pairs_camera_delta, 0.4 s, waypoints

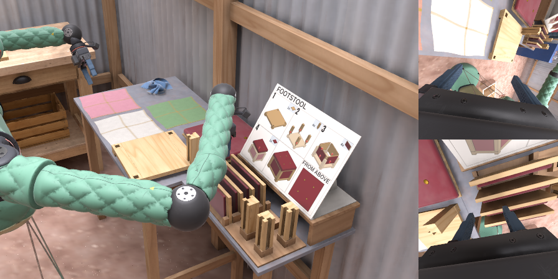R 44 32 1670, -1 84 54, 46 48 -75, 62. L -508 -268 2029, 43 90 -1, 37 -19 -91, 110. Base. Camera 1103, 1 -85 -53

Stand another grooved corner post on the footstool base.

R: position x=+94 y=+68 z=-106 rotation rx=+0.0 ry=-0.3 rz=-0.6 | L: position x=+1 y=+0 z=+0 | base forward=+0 left=+0 turn_left=+0.0
